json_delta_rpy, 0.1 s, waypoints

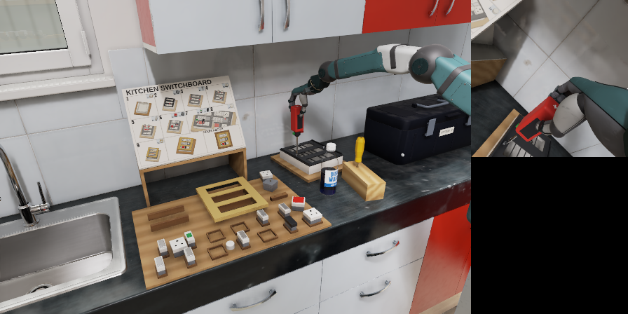R 156 -798 266, 3 -20 -98, 9 -98 20, 37, tips 14 21 124, 21 73 125, 4 72 125. Base. Camera 871 258 652, -34 -84 -42, -92 40 -6

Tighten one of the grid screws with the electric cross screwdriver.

{"arm": {"position": {"x": 0.1, "y": -0.6, "z": -4.6}, "rotation": {"roll": -0.1, "pitch": 0.0, "yaw": -0.1}, "grip": 0.23, "thumb": {"thumb_x": 4.1, "thumb_y": 33.3, "thumb_z": -11.0}, "index": {"index_x": -0.9, "index_y": -21.3, "index_z": -6.1}, "middle": {"middle_x": 0.3, "middle_y": -9.1, "middle_z": -2.8}}, "base": {"forward": -0.5, "left": 0.0, "turn_left": 0.0}}
